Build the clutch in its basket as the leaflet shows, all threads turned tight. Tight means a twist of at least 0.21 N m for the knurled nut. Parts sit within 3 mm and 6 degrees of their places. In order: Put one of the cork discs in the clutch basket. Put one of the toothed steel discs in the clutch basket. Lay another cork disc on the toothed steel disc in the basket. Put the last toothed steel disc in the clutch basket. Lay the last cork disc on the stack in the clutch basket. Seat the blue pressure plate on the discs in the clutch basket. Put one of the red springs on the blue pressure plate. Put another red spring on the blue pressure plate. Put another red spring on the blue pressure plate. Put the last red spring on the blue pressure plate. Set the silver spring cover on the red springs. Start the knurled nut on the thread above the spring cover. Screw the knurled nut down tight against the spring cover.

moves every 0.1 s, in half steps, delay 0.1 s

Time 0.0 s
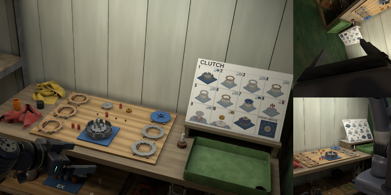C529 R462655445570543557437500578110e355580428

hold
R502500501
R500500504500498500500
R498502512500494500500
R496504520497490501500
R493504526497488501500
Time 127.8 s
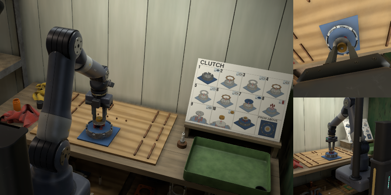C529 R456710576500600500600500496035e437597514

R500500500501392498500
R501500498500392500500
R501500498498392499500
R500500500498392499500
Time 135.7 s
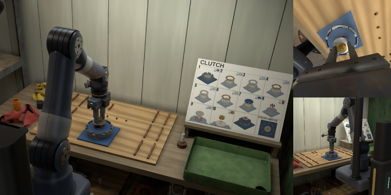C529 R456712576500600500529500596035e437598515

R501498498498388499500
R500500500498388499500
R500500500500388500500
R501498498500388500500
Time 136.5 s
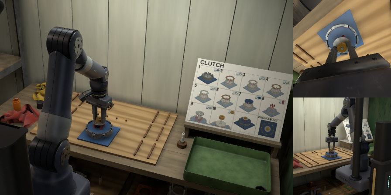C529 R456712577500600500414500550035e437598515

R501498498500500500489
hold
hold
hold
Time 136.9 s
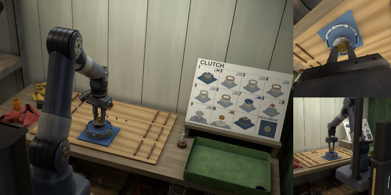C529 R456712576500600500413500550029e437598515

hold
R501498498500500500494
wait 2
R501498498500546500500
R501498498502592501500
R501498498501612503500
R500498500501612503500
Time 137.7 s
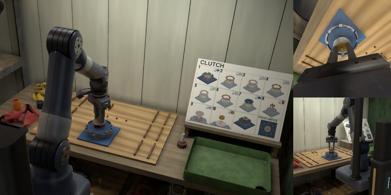C529 R456712576500600500451500587029e437598515

R500498500502612501500
R500498500502612501500
R500498500502610501500
R500498500502610501500
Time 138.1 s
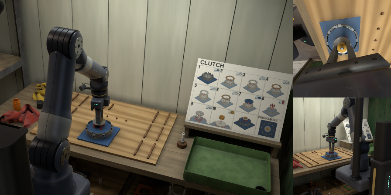C529 R456712576500600499532500595029e437598515

R500498500502612501500
R499498502504612502500
R499498502504612502500
R501498503502612501500
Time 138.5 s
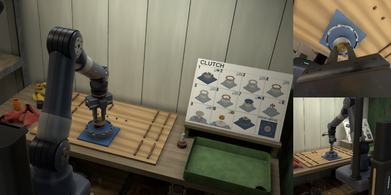C529 R456712576500600500595500531029e437598515

R501498503502612501500
R501498503502612501500
R501498503502612501500
R501498503503610499500
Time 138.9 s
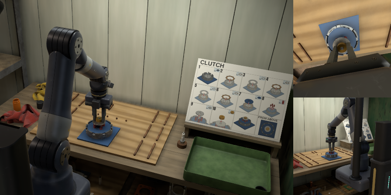C529 R456712576500600499592500460029e437598515

R502498501503612499500
R504498502502612501500
R504498502502612501500
R504498502503614499500
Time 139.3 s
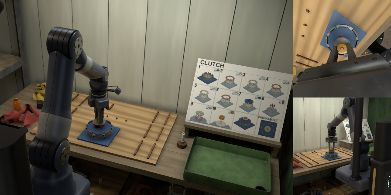C529 R456712576500600499532499405029e437598515

R504498502503612499500
R502498501503612499500
R503496499503612499500
R503496499503610499500
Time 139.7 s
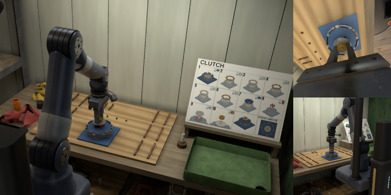C529 R456712576500600499442499418029e437598515

R503496499503612499500
R503496499502610501500
R503496499502612501500
R503496499502606501510
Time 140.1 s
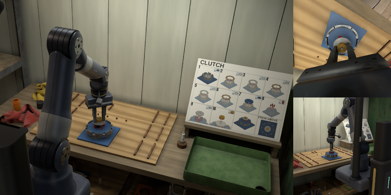C529 R456712576500600500403500477029e437598515

R501496498503568499506
R501498498500524500500
hold
hold
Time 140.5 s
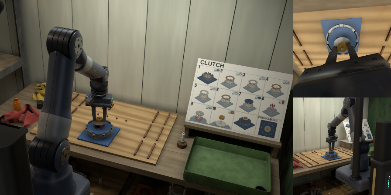C529 R456711577500600500400500507035e437598515

R499500497
hold
hold
hold
R501498498500454500500
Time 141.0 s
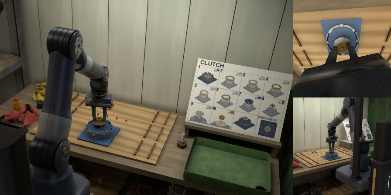C529 R456712576500600500400500506035e437598515

R501498498501408498500
R500500500501390498500
R500500500498390499500
R501500498498390499500
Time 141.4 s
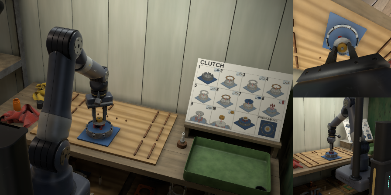C529 R456712576500600500417500445035e437598515

R501498498500390500500
R501498498500388500500
R500498500498388499500
R500500500499388497500
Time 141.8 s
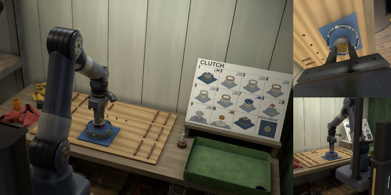C529 R456711576500600500484500401035e437598515

R501500498500390500500
R499500497500388500500
R501498498500388500500
R501498498498390499500
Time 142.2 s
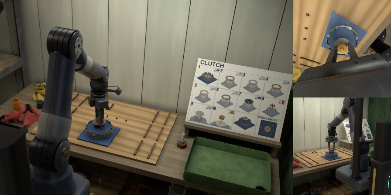C529 R456712576500600500562500422035e437598515

R501498498499388497500
R500500500501390498500
R500500500500388500500
R501500498498390499500
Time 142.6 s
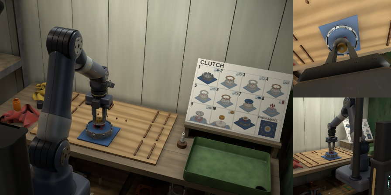C529 R456711576500600500600500493035e437598515

R501498498498388499500
R499498497498388499500
R500500500501388498500
R500500500501388498500
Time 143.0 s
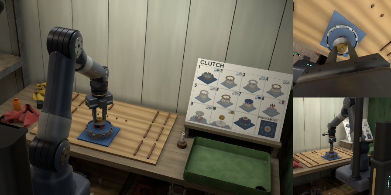C529 R456712576500600500565500576035e437598515

R501498498498390499500
R501498498498388499500
R501500498500388500500
R501500498500390500500
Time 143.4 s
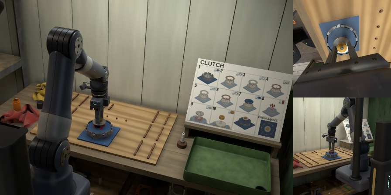C529 R456711576500600500497500600035e437598515

R500500500501390498500
R500500500501390498500
R499498497498396499500
R501498498498436499500
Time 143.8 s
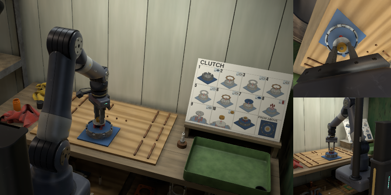C529 R456712576500600500425500566035e437598515

R500500500500476500500
hold
R501498498500500500489
hold
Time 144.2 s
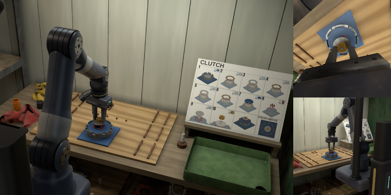C529 R456712577500600500413500550035e437598515

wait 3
R501500498500500500494
hold
hold
R501500498502546501500
R501500498502592501500
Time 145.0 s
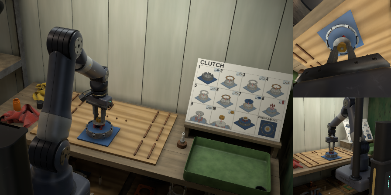C529 R456711576500600500415500553029e437598515

R501500498502612501500
R500500500502610501500
R500498500502610501500
R500498500502612501500
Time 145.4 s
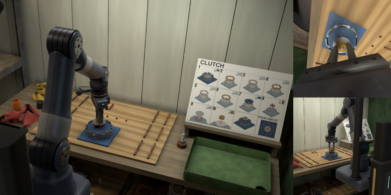C529 R456712576501600500481501598029e437598515

R500498500502612501500
R500498500504612502500
R500498500504610502500
R499498502502614501500
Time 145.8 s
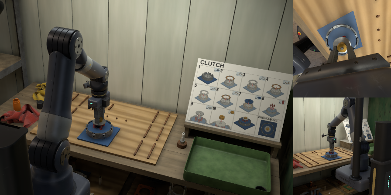C529 R456712576500600499559500581029e437598515

R499498502502612501500
R501498503502612501500
R501498503502610501500
R501498503502612501500
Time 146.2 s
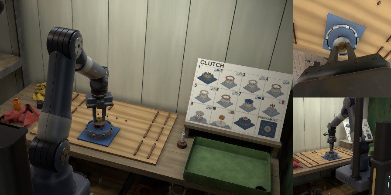C529 R456712576500600499600500510029e437598515

R501498503503610499500
R502498501503614499500
R502498501502612501500
R502498501502612501500
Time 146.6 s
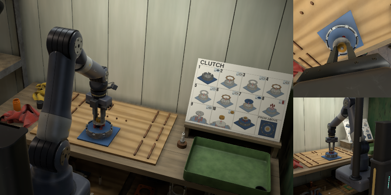C529 R456712576500600499574499433029e437598515

R502498501503610499500
R504498502503612499500
R502498501504612500500
R503498499504610500500
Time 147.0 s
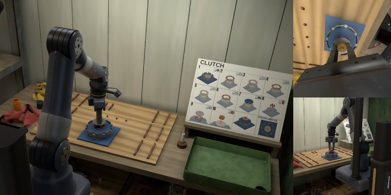C529 R456712576500600499500499400029e437598515

R503498499502610501500
R503498499502612501500
R503498499502612501500
R503498499502612501500
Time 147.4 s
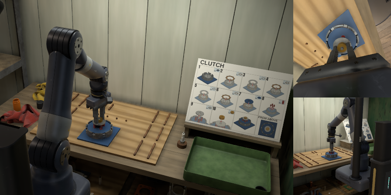C529 R456712576500600500420500440029e437598515

R503498499502612501500
R503498499500604500510
R501496498500564500506
R501496498500524500500
